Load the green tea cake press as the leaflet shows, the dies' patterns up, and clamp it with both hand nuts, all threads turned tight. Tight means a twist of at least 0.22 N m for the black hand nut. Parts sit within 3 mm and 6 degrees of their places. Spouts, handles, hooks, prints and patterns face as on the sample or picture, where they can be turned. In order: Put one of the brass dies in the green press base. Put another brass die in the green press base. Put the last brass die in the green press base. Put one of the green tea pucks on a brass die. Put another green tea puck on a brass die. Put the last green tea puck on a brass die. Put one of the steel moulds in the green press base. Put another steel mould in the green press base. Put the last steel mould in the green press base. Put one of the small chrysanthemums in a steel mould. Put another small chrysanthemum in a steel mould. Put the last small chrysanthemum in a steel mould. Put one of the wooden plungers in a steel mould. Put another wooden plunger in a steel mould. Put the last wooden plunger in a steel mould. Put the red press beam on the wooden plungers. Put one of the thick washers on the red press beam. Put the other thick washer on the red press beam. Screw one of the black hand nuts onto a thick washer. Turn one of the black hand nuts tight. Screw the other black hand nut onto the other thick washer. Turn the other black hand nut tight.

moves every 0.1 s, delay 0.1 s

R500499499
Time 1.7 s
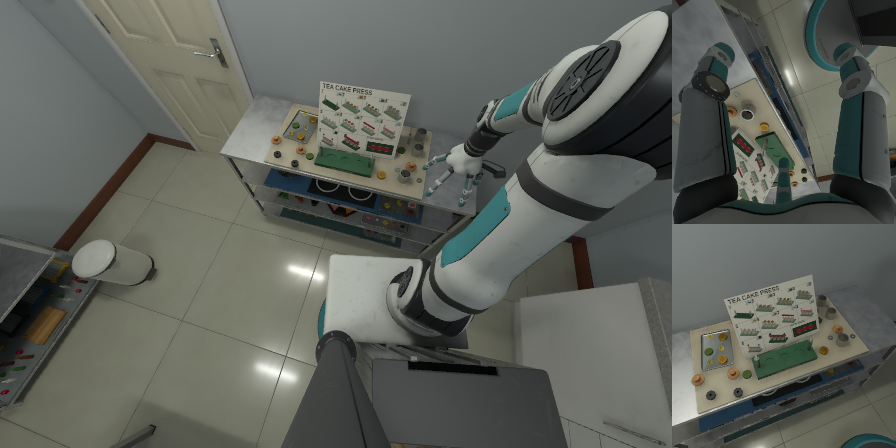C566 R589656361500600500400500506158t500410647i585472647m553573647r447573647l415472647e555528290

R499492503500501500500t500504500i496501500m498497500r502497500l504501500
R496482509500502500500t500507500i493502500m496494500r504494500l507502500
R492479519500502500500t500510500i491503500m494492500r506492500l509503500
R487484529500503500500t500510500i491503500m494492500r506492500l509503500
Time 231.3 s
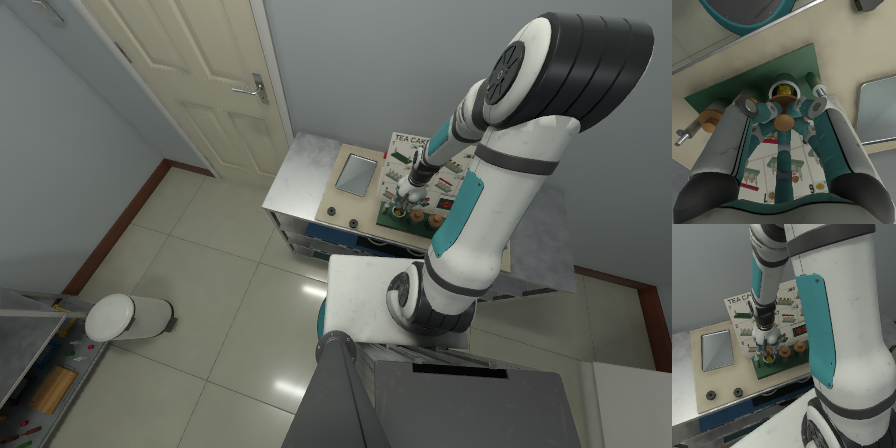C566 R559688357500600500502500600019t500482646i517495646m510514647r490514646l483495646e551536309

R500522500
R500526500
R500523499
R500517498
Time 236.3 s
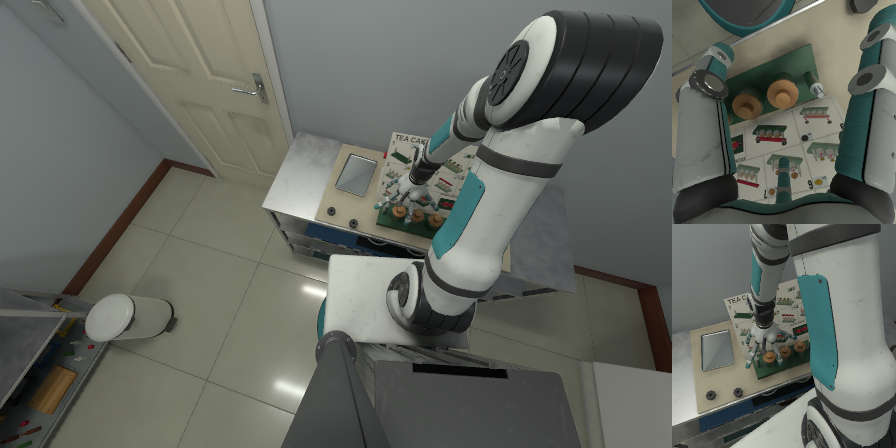C566 R558684358499600500503500600157t500415647i611464631m551571647r449571647l387464629e549533304

R470474518500502499500t500509500m495492500r506492500
R460482525500502500500t500506500m494491500r506491500
R456490528500502501500t500504500m494492500r506491500
R455496529500502501500t500504500m494492500r506491500
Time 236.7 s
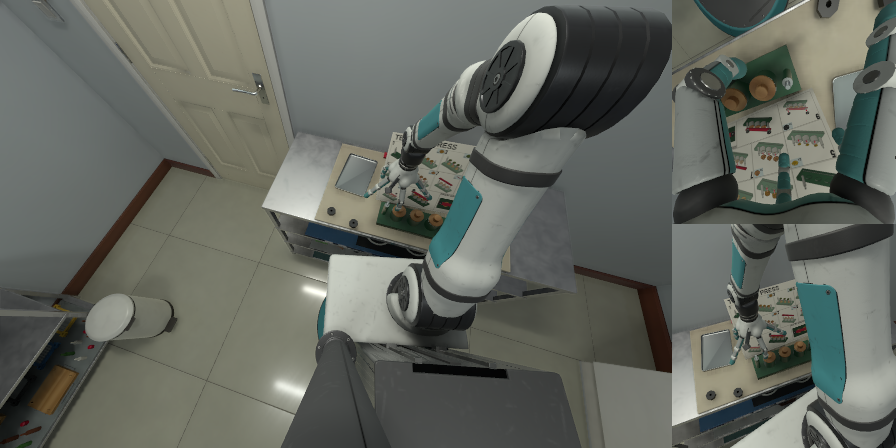C566 R545674367501600500505500600133t500427647i612464630m544560647r456561647l387464629e542533304

R455500530500503501500t500505500m494492500r506491500
R458503533t500506500m494492500r507491500
R462506536501502501500t500507500m494492500r507491500
R467509540501502500500t500508500m494492500r507491500
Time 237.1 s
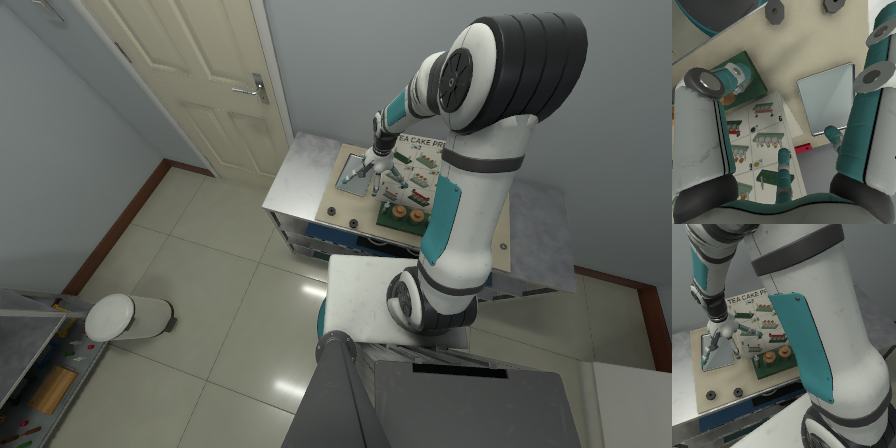C566 R526675381500600499509501600112t500433647i612463630m537551647r464550647l387464629e534539313

R472512543501503500500t500508500m494491500r507491500
R477515546t500508500m493491500r507491500
R482517547501502501500t500508500m493491500r503496500
R487518548501502501500t500508500m497496500r503496500
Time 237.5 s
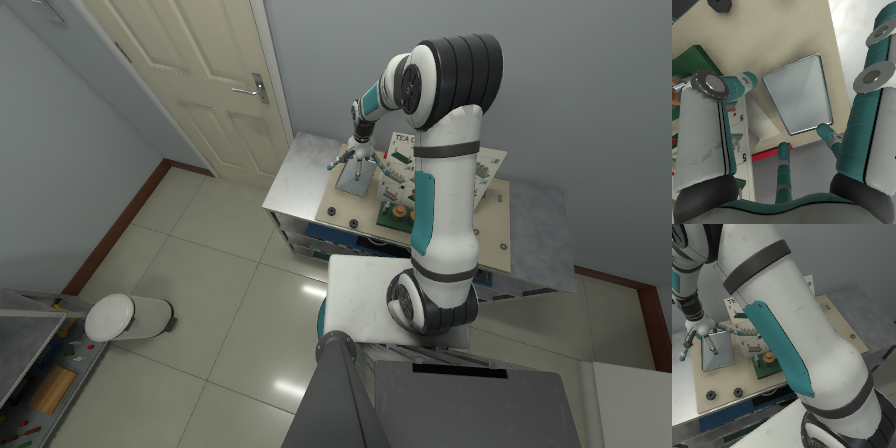C566 R514681400501600500512500599088t500443647i612463630m530541647r471539647l387464629e529552327

R491519549501502501500t500509500m497496500r502497500
R497521549501502501500t500505499m498498499
R503522548501503500500t500506499
R514522545501503500500t500502499m498497499r502498499
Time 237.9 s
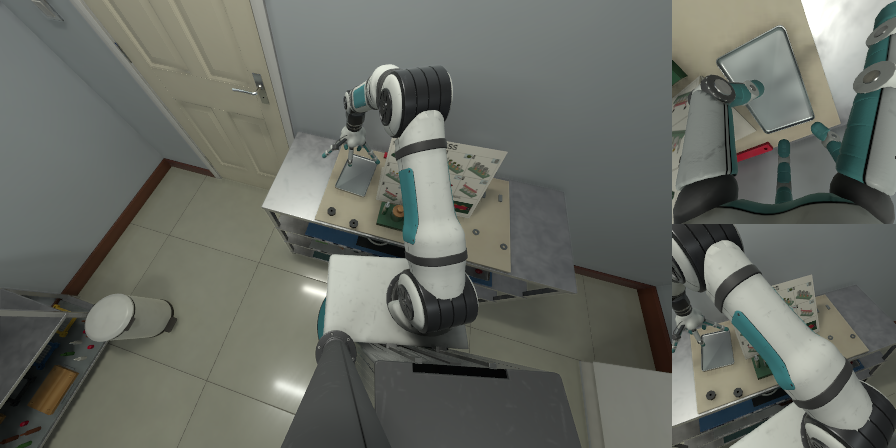C566 R510689418500600499515501599077t500451647i612463630m527537647r473537647l387464629e527567337

R526521539501502500500t500507499i498501502m496494499r504494498l502500502
R538519529501502500500t500502500i500500499m501500500r500500499l500499500
R547516518501502500500t500503500i500500499m499499500r501498500l501500500
R553512508501502501500t500499501m502503501r498502501l499500499
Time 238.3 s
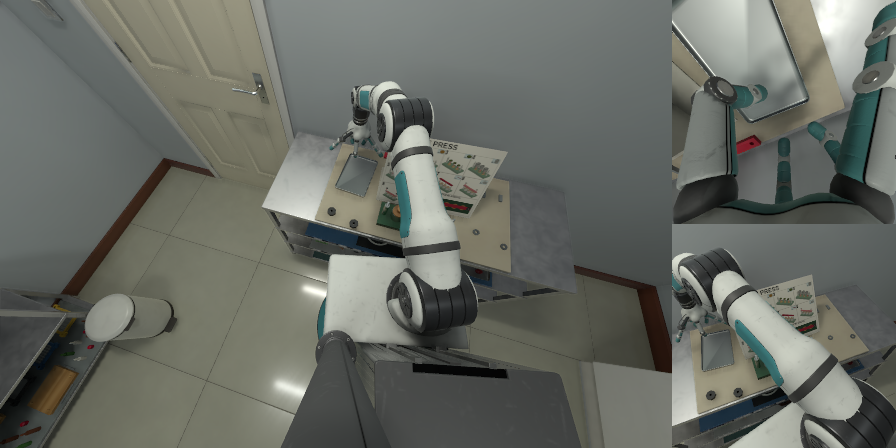C566 R522699436500600499519501598068t500457646i611464630m524533646r476534646l388463630e534589347

R555508500501502500500i502499499
R555505494501503500500i500500501l496499496
R555504490i501500500l497499497
R555504488500502500500i499500501
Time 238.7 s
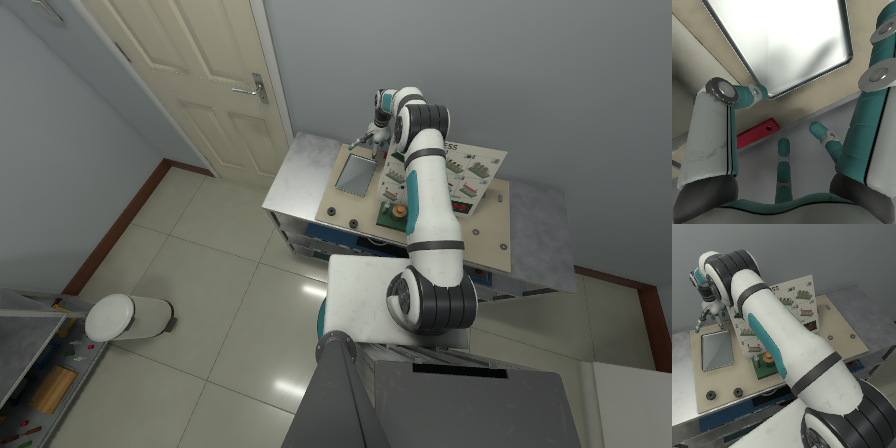C566 R542703437500600500522500598071t500456647i613463628m526535647r475535647l389464631e542590348

R555504487500502500500r500501500
R554504487500503499500
R553505487
R549506488500502500500
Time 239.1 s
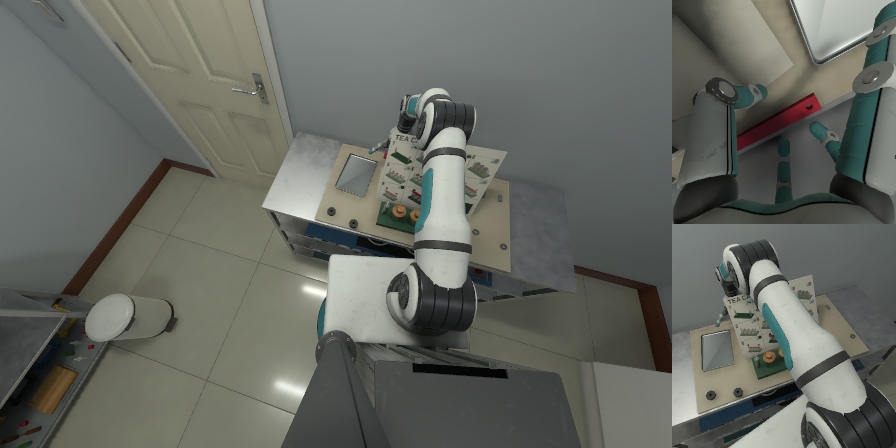C566 R565705432500600500525500597072t500456647i612463630m526535647r474535647l389464631e554588347

R543507490500502500500
R534507492
R523508494500501500500
R513506496
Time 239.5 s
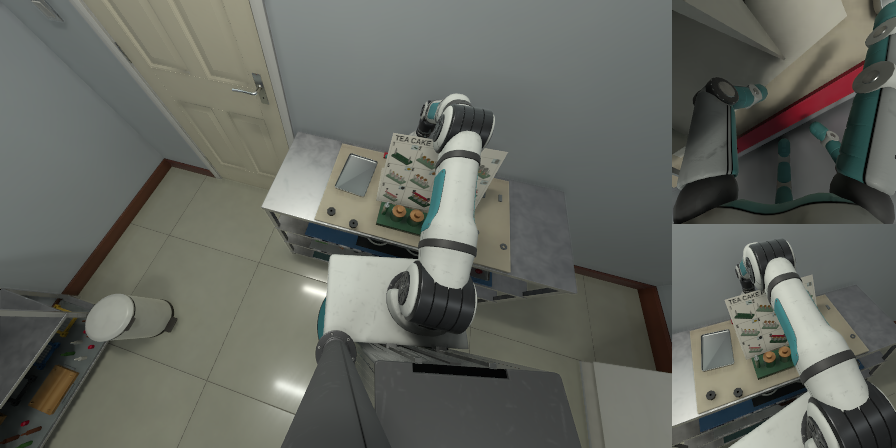C566 R584708428500600500528500596072t500456647i612463630m526535647r474536647l389464631e563590345

R505503498
hold
R500499499
hold
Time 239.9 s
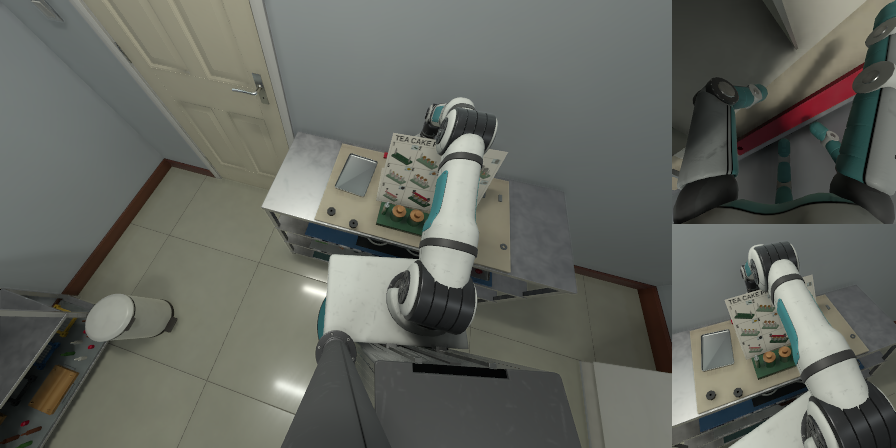C566 R587710427500600500528500596072t500456647i612463630m526535647r474536647l389464631e565591345

hold
R502504505503501499500
R504510510505501498500
R503515509505500498500
R502514506504500499500
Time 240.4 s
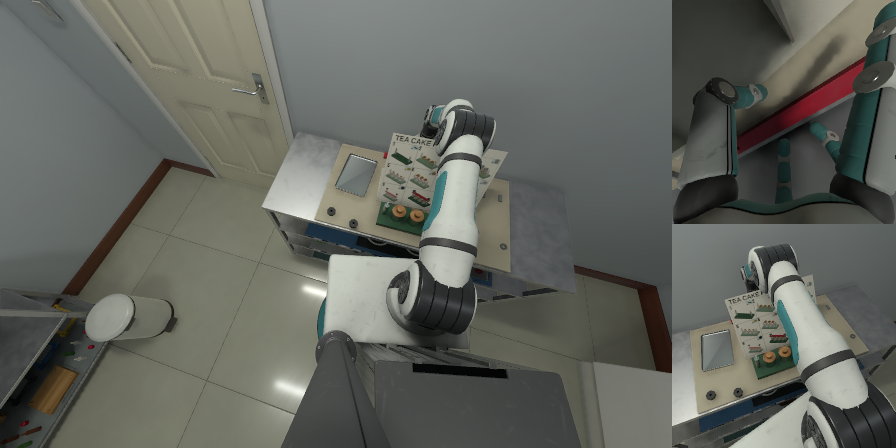C566 R588714431501600504529496596072t500456647i612463630m526535647r474536647l389464631e565595346

R501512502
R501509500
R500506499
R500504499t500502500m499498500r501498500l498499498
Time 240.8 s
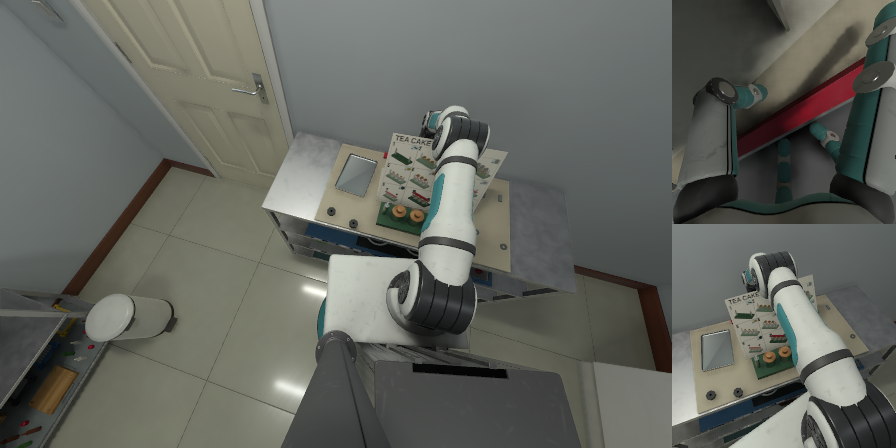C566 R589719432502600506529493595072t500456647i612463630m526535647r474536647l389464631e565599346

R500502499500500500500t500503499m498497499l499499499
R500501498498500500500t500507498i498501502m496494498r504495498l501500501
R500501496497500501500t500502500i500500499m498498500r501498500l499500499
R499500495497500501500m499499500
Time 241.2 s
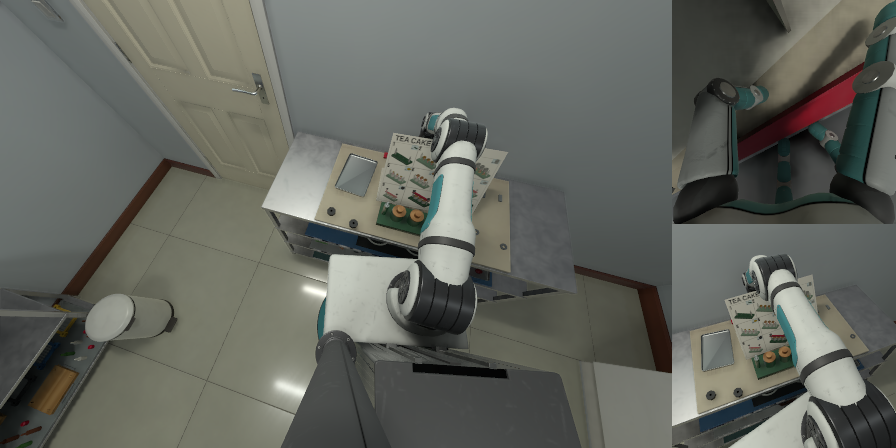C566 R589720432502600505529495596064t500460645i612464630m524533646r476533646l389463630e565601347

R499500494497500501500t500503499i499501501m498496499r502496499l500501500
R498500495497500501500t500509497i497501503m495492497r506492497l503501503
R499500496t500513496i495502504m493489496r508489496l506502505
Ri494502505l506502505
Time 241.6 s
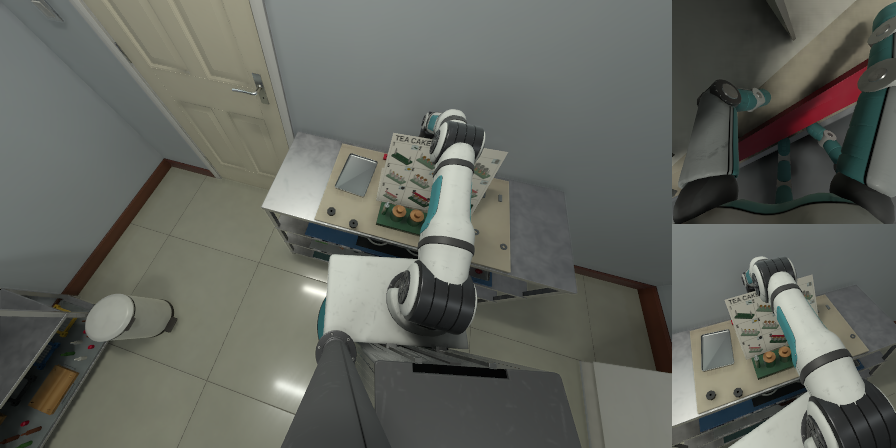C566 R588721430500600501529499596058t500464645i611464631m522530646r478531645l391465633e565602347

Rt500506499i494502505m495494499r504494499l507502505
Rt500504499i494502505m496495499r503495499l506502505
R500499498t500504499i494502504m497495499r503496499l505501504
Rt500505499i494502504m497494499r503495499l505501503
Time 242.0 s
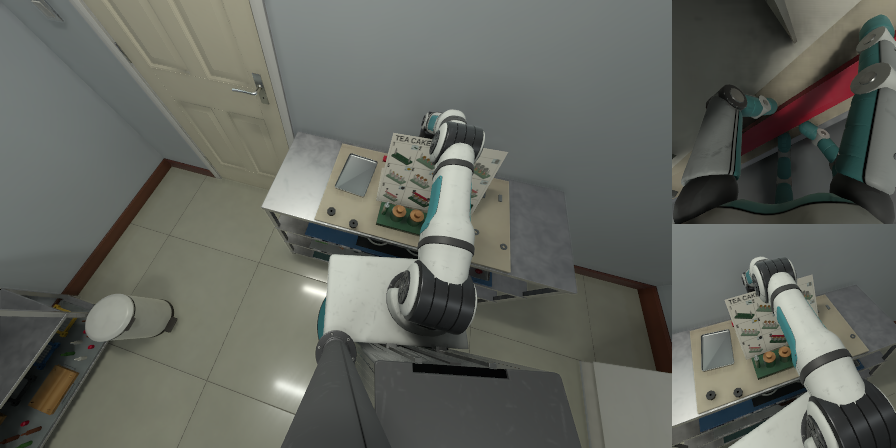C566 R588721430500600500529500596038t500474642i604466637m516522643r484522643l398467639e565602347

R500499499t500491505i511496491m505506504r495506504l488496490
R501499501t500496503i511496492m502503502r498503502l487496490
R501499502t500502499i504499497m499498499r501498499l490497492
R501499502t500498501i504499496m502502501r499502501l493498494
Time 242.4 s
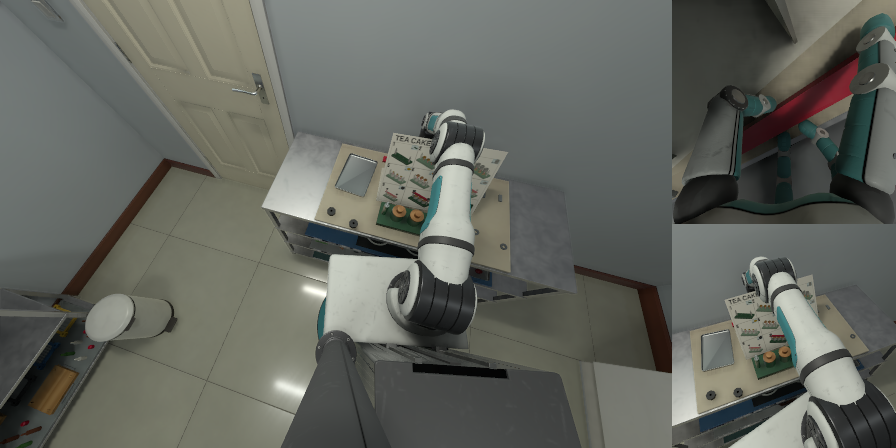C566 R588721430500600500529500596043t500470645i608465633m517523645r483524645l394465635e565602347

R501499502t500497502i503499497r498502502
Rt500495503m503504502
Rt500498501
R500499499t500499501
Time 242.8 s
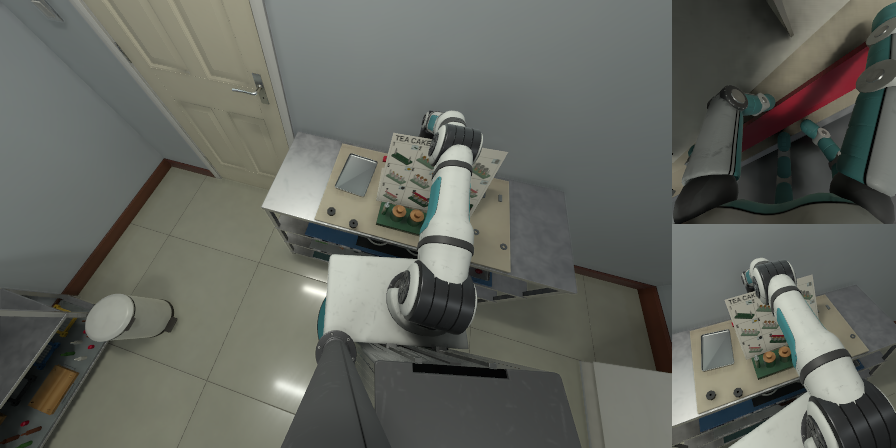C566 R588721431500600500529500596045t500469646i612464630m518525646r482525646l388464630e565604347

R500499498t500504500m498497500r502497500
R500499497t500505500m497497500r503496500
R500499497500499500500t500505500m497497500
Rt500505500m497497500r503496500
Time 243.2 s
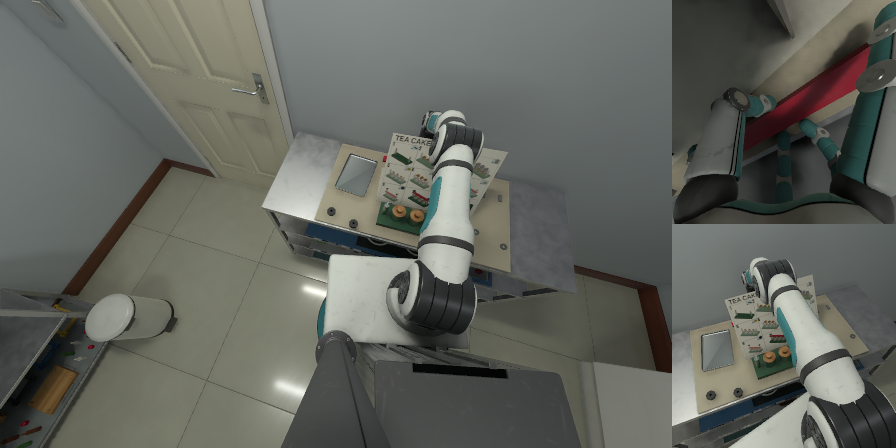C566 R588720430500600500529500596040t500472647i612463629m517523646r484522647l387464630e565603347

R500499499t500499500m498496500r503496500
Rt500499500m498496500r503496500
Rm497496500r500500499
Rm497496500r499501500
Rm499498500r499501500
Rt500507497i499500501m498496498r504494498l501500500
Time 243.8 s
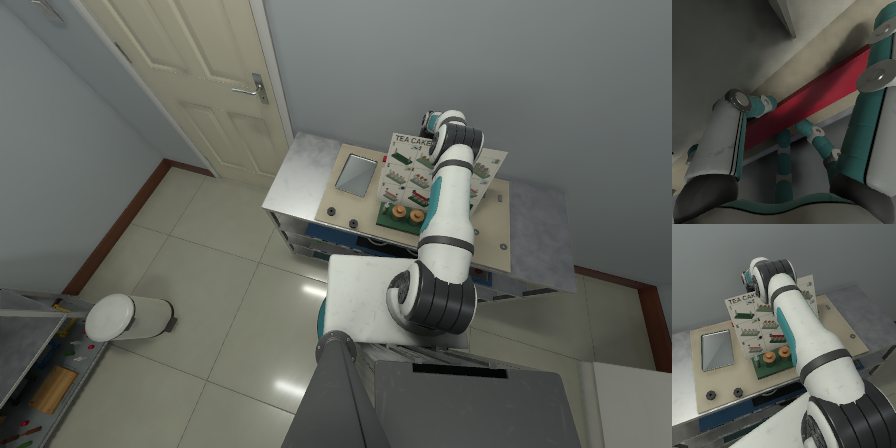C566 R588720430500600500528500596034t500472647i612463629m513518647r486520647l387464630e565603347

Rt500516493i495502505m494491494r509488494l503501503
Rt500522488i494502505m490485490r512484490l506502505
R500499499500499500500i494502505m490485490r510485491l506502505
Rt500521489i494502505l506502505
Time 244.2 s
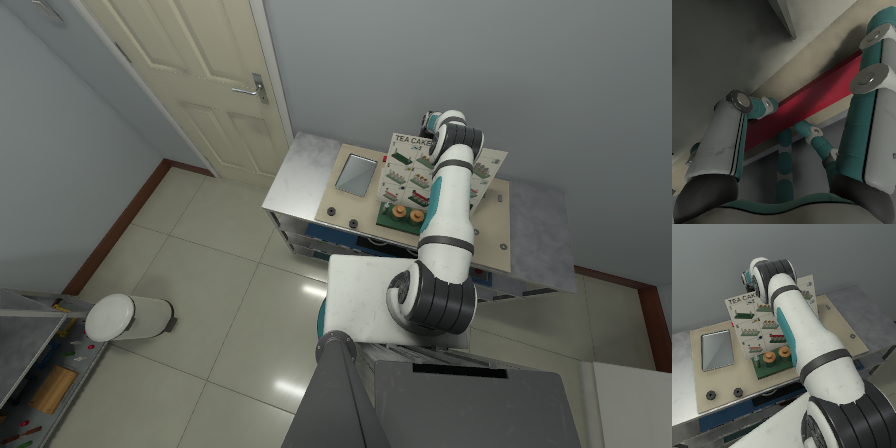C566 R588721430500600500528500596028t500475646i607465634m511517646r490518645l393465634e565603347

Rt500520489i494502505m493484491r506485492l506502505
Ri494502505r506484492l506502504
Ri494502504m494484491l506502504
Ri498501502r505484492l506502504
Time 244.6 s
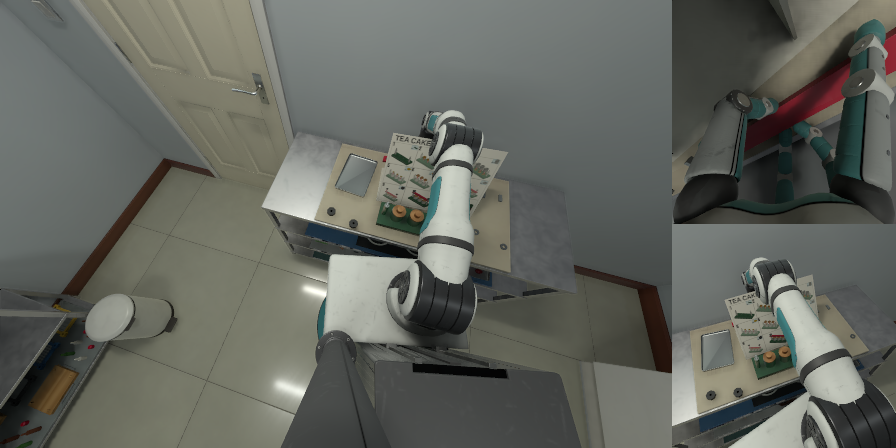C566 R588721430500600500528500596027t500475646i601467639m510517645r490517645l399467639e565603347

R500498499l507502504
Ri498501501m495483491
hold
Rr504483491l504501502
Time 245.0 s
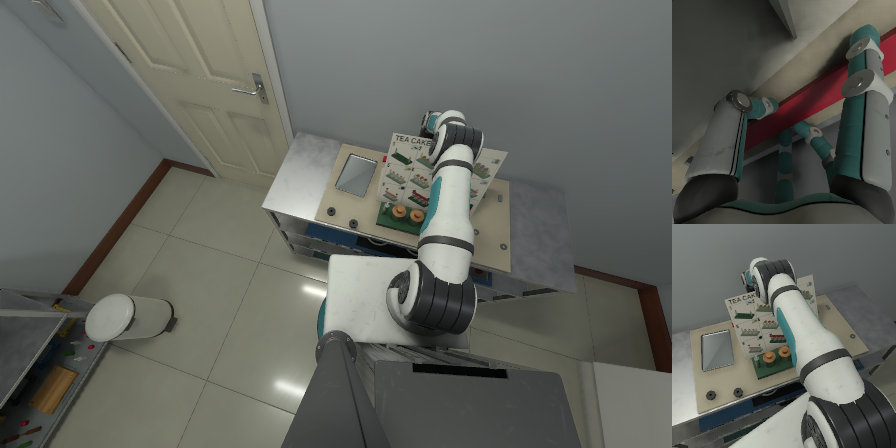C566 R588721430500600500528500596027t500475646i597469642m511517645r490517645l406469643e565603347

Ri497501502m495483491l504501502
hold
R500497498
Rm496483491l502501501
R500495499
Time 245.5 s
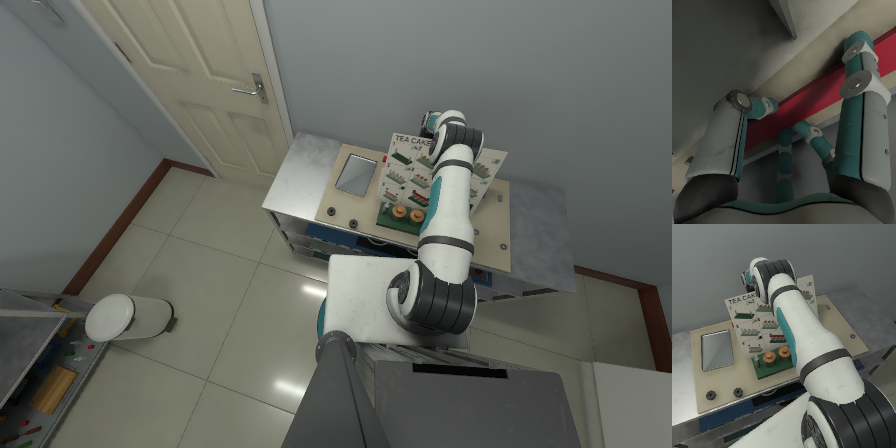C566 R588720430500600500528500596027t500475646i595469643m511517645r490517645l410470645e565603347

R500492499m497482491r503483491
R498487500
R490481501
R479477502
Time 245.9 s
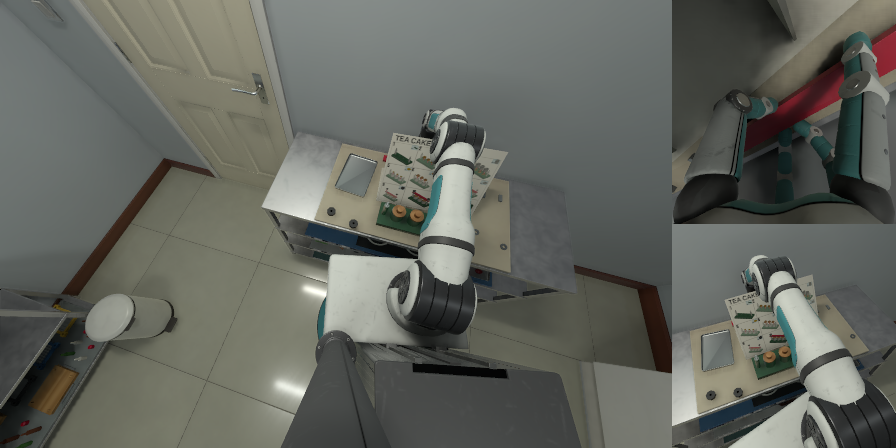C566 R588718430500600500528500596027t500474646i595470643m511516645r490517645l411471645e565600347

R465480504i500500499m497483491r502483492
R454485505
R450489506i499500500r501483493
R449490507i496501502m498483492
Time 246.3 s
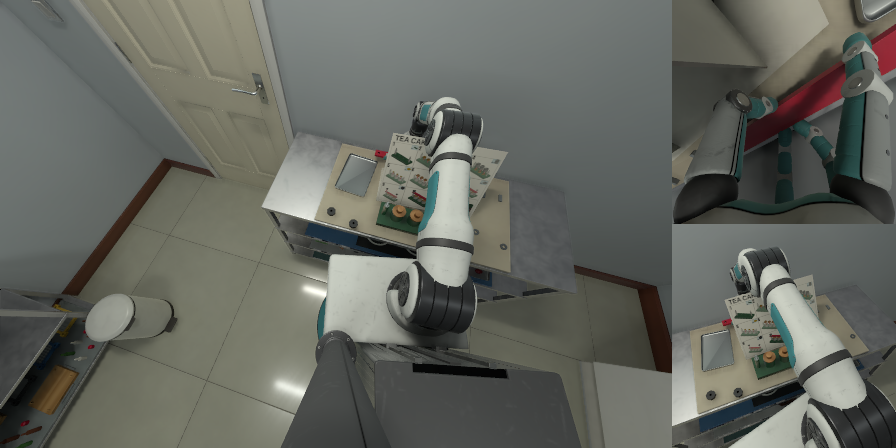C566 R574711432500600500527500596027t500474646i594470643m511516645r490516645l411471645e558593347

R449491506
R449491506
R450491506
R450491506
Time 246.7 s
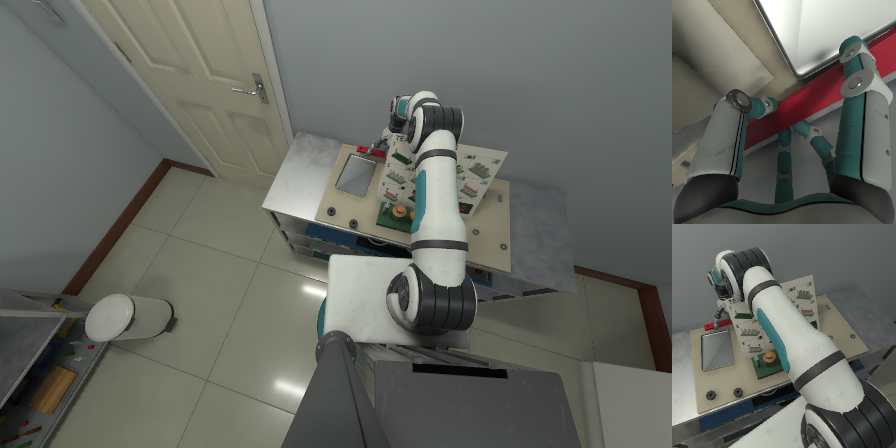C566 R552707435501600500528500596027t500474646i591470645m511516645r489516646l411471645e547591348

R450490503i499501500m499483492r500483492
R449489501
R450487498
R452484493
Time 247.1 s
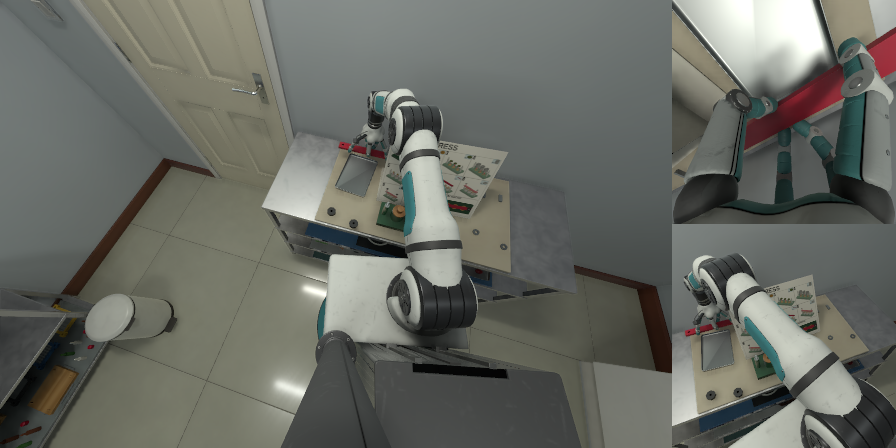C566 R527703437501600500528500596027t500474646i589471645m511516645r489516646l411471645e533591348

R454481487
R458478480
R465475472m500483492r499483492
R474473465
